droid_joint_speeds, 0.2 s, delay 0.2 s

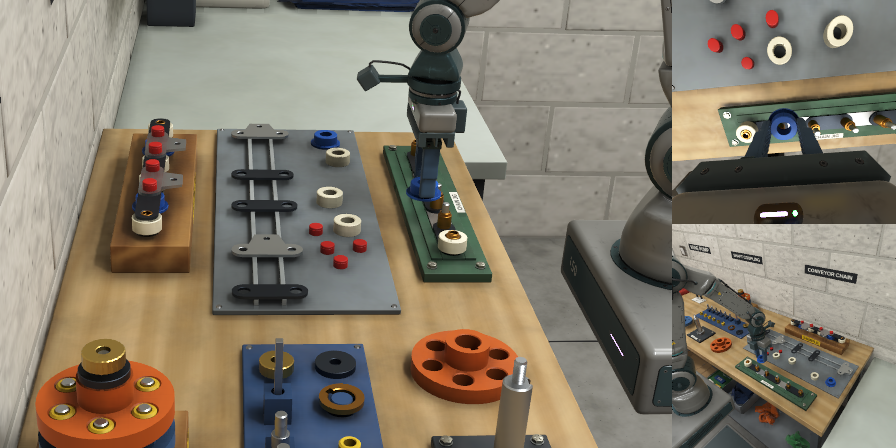R joints 28 8 9 133 -3 39 -17, 380 -115 78, 0 -1 -100, 0 -100 1, 36. Torso joints 516. Base. Camera 644 1259 698, -9 -89 -44, -100 8 5

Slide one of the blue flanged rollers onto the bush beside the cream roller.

[-0.01, 0.00, 0.01, 0.00, 0.00, -0.01, 0.02, 0.76, 0.000, 0.000, 0.000, 0.00]
